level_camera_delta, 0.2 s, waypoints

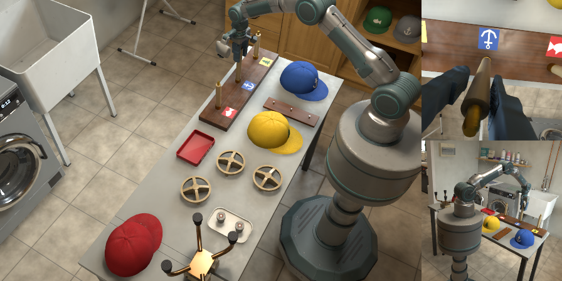R 117 1232 1414, 0 100 0, -65 0 -76, 34. Base. Camera 1422, 0 80 61, 100 0 0

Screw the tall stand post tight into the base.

R508499497500437500500 B500500500
